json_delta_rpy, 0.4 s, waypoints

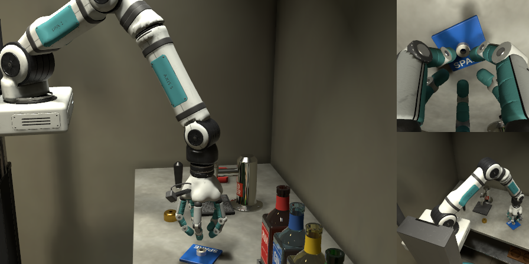R 491 -331 77, 0 0 -100, 40 92 0, 40, tips 0 -28 147, 26 -9 147, 17 23 147, -16 22 146, -27 -9 146. Camera 264 -1392 623, 19 95 -26, 98 -20 0

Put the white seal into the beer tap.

{"arm": {"position": {"x": -1.0, "y": -4.1, "z": -33.1}, "rotation": {"roll": -0.4, "pitch": -0.2, "yaw": -0.2}, "thumb": {"thumb_x": 0.0, "thumb_y": -0.1, "thumb_z": 0.0}, "index": {"index_x": 0.1, "index_y": -0.1, "index_z": 0.0}, "middle": {"middle_x": 0.7, "middle_y": 0.1, "middle_z": -0.1}, "ring": {"ring_x": 0.2, "ring_y": -0.7, "ring_z": 0.0}, "little": {"little_x": 0.5, "little_y": 0.6, "little_z": 0.0}}}
